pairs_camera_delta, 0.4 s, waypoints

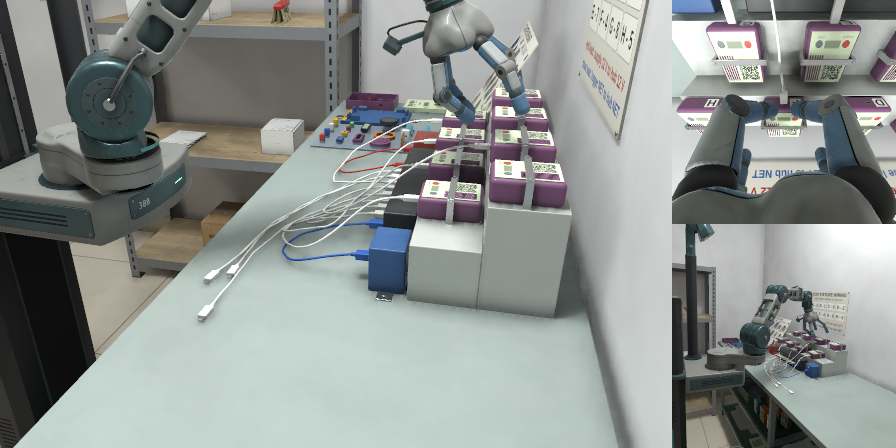R 222 -182 912, 37 87 32, 81 -47 35, 88, tips 0 -24 157, 25 0 157, 0 83 157, -88 0 157. Base. Camera 1276, -1 -90 -44

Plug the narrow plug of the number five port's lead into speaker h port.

position x=-23 y=+6 z=-10 rotation rx=+0.0 ry=+2.2 rz=+1.1 grip=-14 thumb thumb_x=+0 thumb_y=+1 thumb_z=-1 index index_x=-2 index_y=+0 index_z=+0 middle middle_x=+0 middle_y=-13 middle_z=+0 ring ring_x=+13 ring_y=+0 ring_z=+0
